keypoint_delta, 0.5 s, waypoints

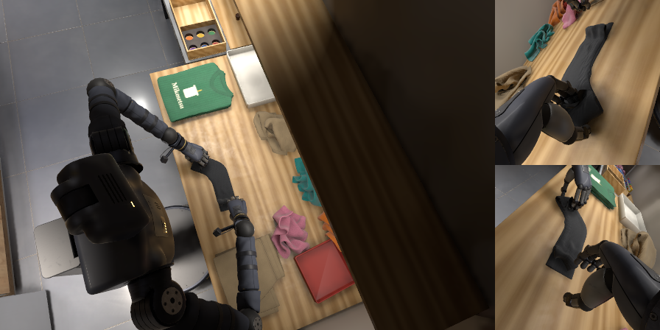R 29 1294 211, 0 100 1, -25 -1 97, 55, tips 15 12 124, 21 81 125, 4 82 125, -12 82 122, -28 84 109. L -147 1358 458, 9 100 -4, -93 10 35, 47, tips 15 -16 124, 21 -78 125, 4 -78 125, -13 -78 122, -27 -80 109. Base. Camera 2136, 7 95 32, 100 -7 0

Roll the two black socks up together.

R500500500501500496499500505t500500500i500500500m500500500r500500500l500500500 L504501499545495482457504515t503460488i499525495m500518497r500512500l500511500
